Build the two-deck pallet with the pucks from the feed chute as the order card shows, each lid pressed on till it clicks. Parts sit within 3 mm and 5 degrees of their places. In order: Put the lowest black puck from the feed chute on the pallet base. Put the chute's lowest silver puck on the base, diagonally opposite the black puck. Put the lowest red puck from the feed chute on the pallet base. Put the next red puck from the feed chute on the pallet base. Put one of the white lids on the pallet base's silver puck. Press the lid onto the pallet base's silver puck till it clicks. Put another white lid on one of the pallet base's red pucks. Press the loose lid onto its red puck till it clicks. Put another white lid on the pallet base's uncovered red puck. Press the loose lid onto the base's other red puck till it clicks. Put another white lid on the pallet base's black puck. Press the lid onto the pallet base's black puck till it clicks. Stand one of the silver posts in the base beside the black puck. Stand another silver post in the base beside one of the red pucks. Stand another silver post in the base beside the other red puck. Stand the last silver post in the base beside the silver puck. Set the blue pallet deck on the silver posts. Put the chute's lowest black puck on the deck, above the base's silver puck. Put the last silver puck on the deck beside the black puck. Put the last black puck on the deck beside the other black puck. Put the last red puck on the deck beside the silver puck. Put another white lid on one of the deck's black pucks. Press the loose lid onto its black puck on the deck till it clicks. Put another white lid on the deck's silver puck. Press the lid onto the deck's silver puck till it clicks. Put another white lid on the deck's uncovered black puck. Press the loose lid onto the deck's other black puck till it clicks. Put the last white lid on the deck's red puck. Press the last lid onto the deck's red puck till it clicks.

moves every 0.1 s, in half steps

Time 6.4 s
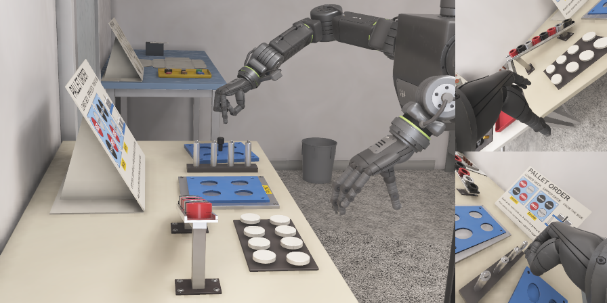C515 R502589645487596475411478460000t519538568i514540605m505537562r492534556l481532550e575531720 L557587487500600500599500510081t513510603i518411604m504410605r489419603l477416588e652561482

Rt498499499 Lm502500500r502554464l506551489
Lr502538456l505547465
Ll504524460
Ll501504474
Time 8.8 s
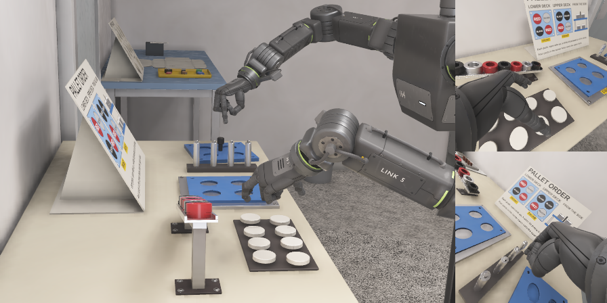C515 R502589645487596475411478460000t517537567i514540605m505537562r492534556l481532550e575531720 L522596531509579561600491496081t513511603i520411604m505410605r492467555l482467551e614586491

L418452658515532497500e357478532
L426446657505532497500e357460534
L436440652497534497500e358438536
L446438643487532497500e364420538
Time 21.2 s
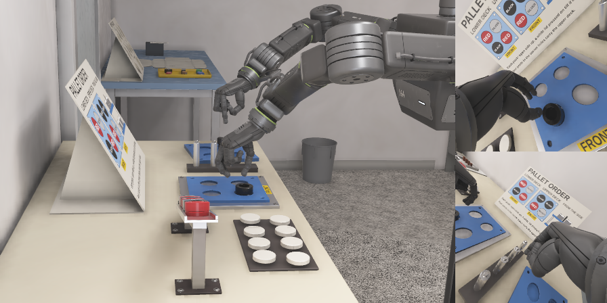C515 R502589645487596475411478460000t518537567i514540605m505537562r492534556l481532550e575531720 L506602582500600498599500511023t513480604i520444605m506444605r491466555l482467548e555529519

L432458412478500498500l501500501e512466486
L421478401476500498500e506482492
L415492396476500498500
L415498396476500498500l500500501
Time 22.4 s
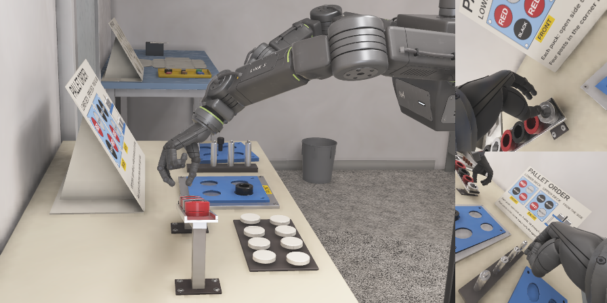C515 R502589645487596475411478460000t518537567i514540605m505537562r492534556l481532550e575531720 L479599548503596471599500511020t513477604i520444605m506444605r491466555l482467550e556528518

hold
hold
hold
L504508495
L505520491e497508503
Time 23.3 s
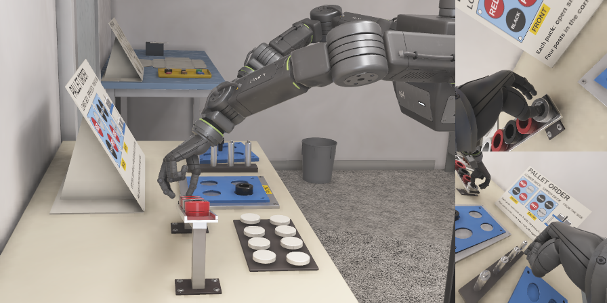C515 R502589645487596475411478460000t518537567i514540605m505537562r492534556l481532550e575531720 L479605546503596471599500511020t513477604i520444605m506444605r491466555l482467550e555531518

L503506497t500496500i500503500m500504500
L503502497
L503502497i500503500m500504500
Lt500497500i500503500m500504500
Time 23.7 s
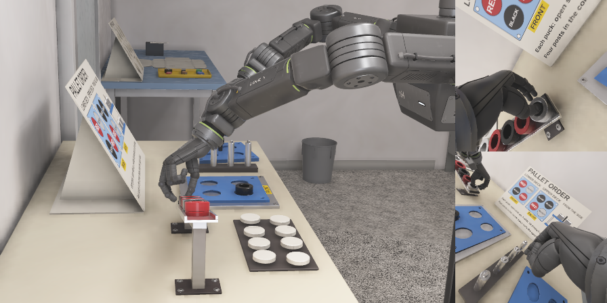C515 R502589645487596475411478460000t517537567i514540605m505537562r492534556l481532550e575531720 L479606546503596471599500511013t513473604i520447605m506448605r491466555l482467550e555532518

Lt500497500i500503500m500504500
Lt500497500i500503500m500504500
Lt500496500i500503500m500505500
Li500503500m500505500
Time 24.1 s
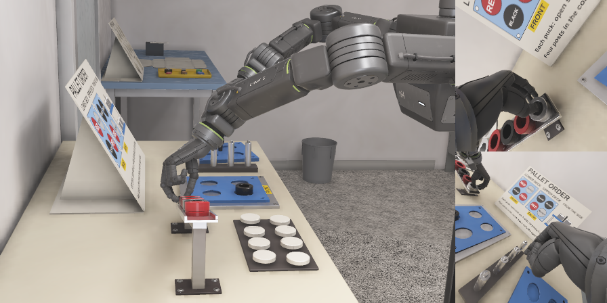C515 R502589645487596475411478460000t518537567i514540605m505537562r492534556l481532550e575531720 L479606546503596471599500511007t513471604i520450605m506453605r491466555l482467550e555532518

L503498497t499501500i500503500m500503500
L504496495i500504501m499500500
L504486498
L503472505i500505500
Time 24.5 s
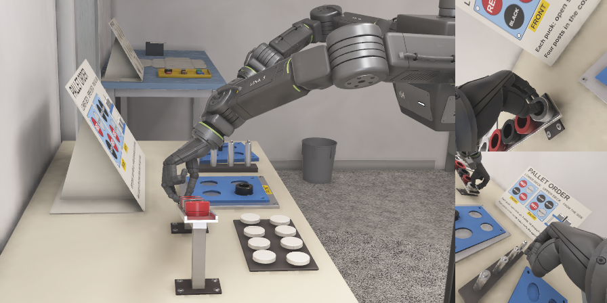C515 R502589645487596475411478460000t518537567i514540605m505537562r492534556l481532550e575531720 L479606545503596471599500511006t513473605i520453606m505454606r491466555l482467550e556531517

L502450520t500495499i499502499m500503499
L504434539503500500500t501489497i499504498m500505498r500500498l500500498e497466516
L509438567509500502500t501491498m500505498e494464526
L516456594514500502500t501493498i500503499m500504499r500500497l501500498
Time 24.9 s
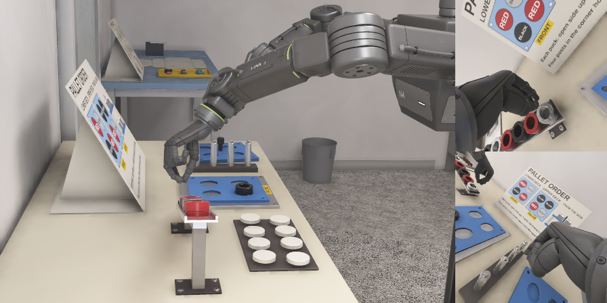C515 R502589645487596475411478460000t518537567i514540605m505537562r492534556l481532550e575531720 L480596552503596473599500511000t513466603i519457605m505458604r491466554l482467549e555526519

L522486614519500503500t499503502i501501501m500500501r500500502l500501502
L524508627520500501500t499500501i500502500m500500501r500500502
L527530630522500502500t499499501l500500502
L527540630523500504500t500497500e477532562
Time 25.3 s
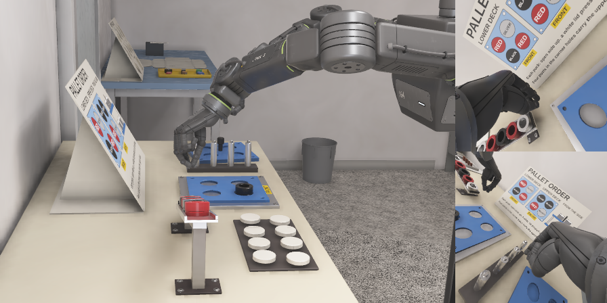C515 R502589645487596475411478460000t518537567i514540605m505537562r492534556l481532550e575531720 L483596573502599483599500511000t513466604i520458605m505458605r492467555l482467550e552527527

L527546627523502504500t501495498i499503499m500503499l501500499e479534566
L527546621522502502500t501489496i498506498m500506497r500500498l501500498
L522544602519500503500t500497499i499503500m500503499
L517538577514500502500r500500497l500500498
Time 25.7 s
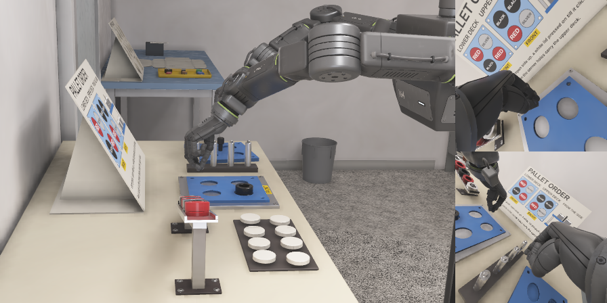C515 R502589645487596475411478460000t517537567i514540605m505537562r492534556l481532550e575531720 L487604594501600496599500510000t513465604i520458605m506459605r492467554l482467549e549533538

L511530546t500497499l500500498
L508518522r500500498
L505508507r500499499l500499499
L503502500502500501500r500499499l500499499
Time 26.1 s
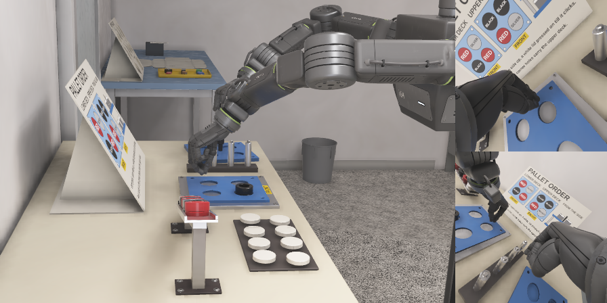C515 R502589645487596475411478460000t518537567i514540605m505537562r492534556l481532550e575531720 L488609601500600499599500510000t512466604i519459605m505459605r492467552l482467547e549537542

hold
Lr500499499
hold
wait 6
L500492484498500499500t500497499i501500500m500500499
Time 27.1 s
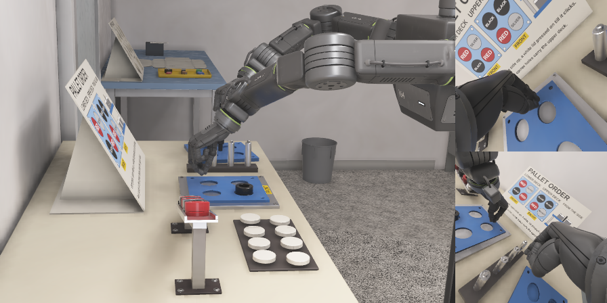C515 R502589645487596475411478460000t518537567i514540605m505537562r492534556l481532550e575531720 L488609600500600500599500510000t512466604i519459605m505459605r492465551l482466546e549537542

L497484463496500499500t500502500i501492502m500494500r500500502l500500501
L491468430490500499500t500509500i501489501m500488500r500500503l500501503e506472461
L485454402484500500500t500511500i501488500m500487500e511458449
L482446381480500499500i500488500
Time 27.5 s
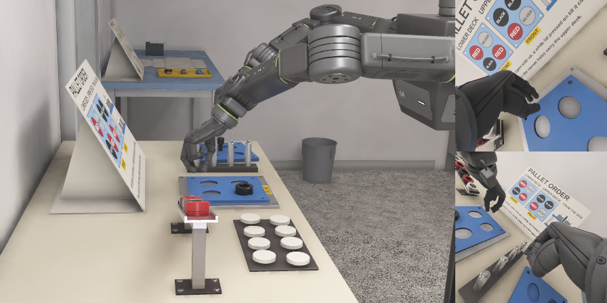C515 R502589645487596475411478460000t518537567i514540605m505537562r492534556l481532550e575530720 L486603588500600493599501510013t512474604i520450606m505447605r492465553l482467549e550533536

L480450371478500498500i500493499r500500502l500500501
L479462368477500496500l501500501
L479476366477498496500e519480449
L480490371478498498500r500501501e518490453
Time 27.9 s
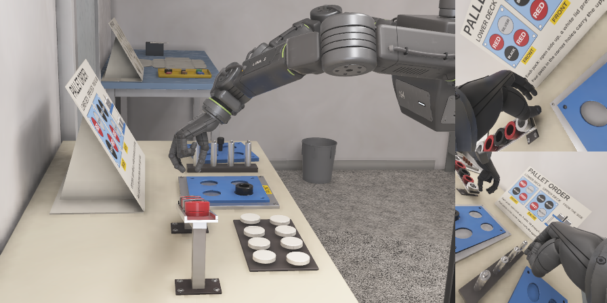C515 R502589645487596475411478460000t518537567i514540605m505537562r492534556l481532550e575531720 L482597565502598480599500511020t513477604i520445605m505445605r492465555l482467550e553528525

L482498381481498497500e516492462
L486506405486500498500
L491510430488500498500
L498510459
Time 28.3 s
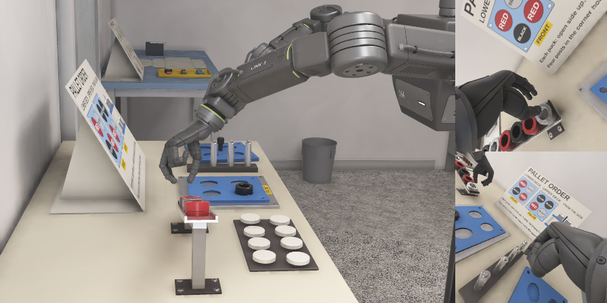C515 R502589645487596475411478460000t518537567i514540605m505537562r492534556l481532550e575531720 L479598550503596472599500511020t513477604i520445605m505445605r492466556l482467550e555527519

hold
L502500494
hold
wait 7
L502510494
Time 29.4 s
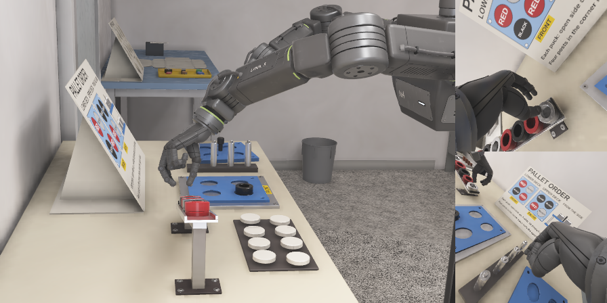C515 R502589645487596475411478460000t518537567i514540605m505537562r492534556l481532550e575531720 L479599548503596471599500511020t513477604i520445605m505445605r492466556l482467550e556527518

L503522490497500500500
L502534486
L503536487
L503530490
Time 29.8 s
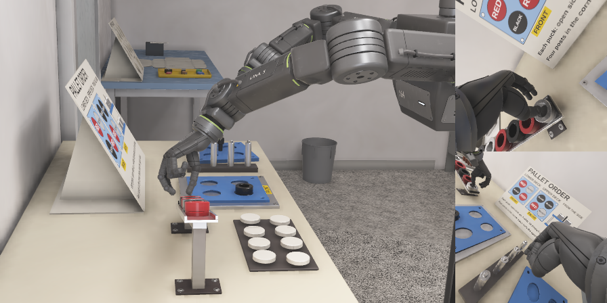C515 R502589645487596475411478460000t517537567i514540605m505537562r492534556l481532550e575531720 L479604547503595470599500511020t513477604i520445605m505445605r492466556l482467550e555530518

L504516493t500497500i500502500m500502500
L504508495t500495500i500505500m500504500
L503504497
Lt500496500i500505500m500504500
